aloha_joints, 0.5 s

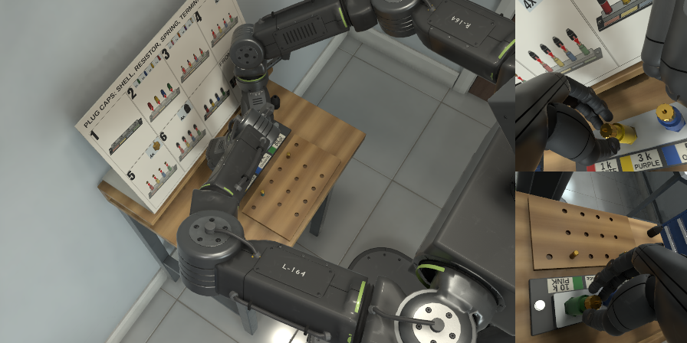R joints 79 19 -105 60 117 -73 -104, 531 -88 85, 13 -13 -98, -71 68 -18, 17, tips 12 25 105, 20 54 106, 6 54 105, -8 34 55, -18 34 49. L joints 84 16 -114 88 56 -68 105, 531 31 84, -18 -7 -98, -93 -31 19, 17, tips 13 -25 104, 20 -55 105, 5 -54 105, -8 -34 55, -17 -33 50. Torso joints 792. Base. Camera 187 399 1189, 24 -32 -92, -83 -56 -2
[1.465, 0.280, -1.994, 1.544, 0.976, -1.186, 1.839, 0.21, 0.013, -0.025, 0.104, 0.020, -0.055, 0.105, 0.005, -0.054, 0.105, -0.008, -0.034, 0.055, -0.017, -0.033, 0.050, 1.371, 0.329, -1.832, 1.042, 2.049, -1.267, -1.810, 0.21, 0.012, 0.025, 0.105, 0.020, 0.054, 0.106, 0.006, 0.054, 0.105, -0.008, 0.034, 0.055, -0.018, 0.034, 0.049, 0.792, 0.000, 0.000, 0.000]

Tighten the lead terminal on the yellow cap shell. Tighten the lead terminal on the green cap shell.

[1.466, 0.283, -1.998, 1.546, 0.972, -1.171, 1.808, 0.12, 0.013, -0.029, 0.104, 0.020, -0.051, 0.105, 0.005, -0.050, 0.105, -0.008, -0.034, 0.055, -0.017, -0.033, 0.050, 1.372, 0.337, -1.833, 1.054, 2.044, -1.247, -1.772, 0.07, 0.012, 0.031, 0.105, 0.020, 0.048, 0.106, 0.006, 0.049, 0.105, -0.008, 0.034, 0.055, -0.017, 0.033, 0.050, 0.792, 0.000, 0.000, 0.000]
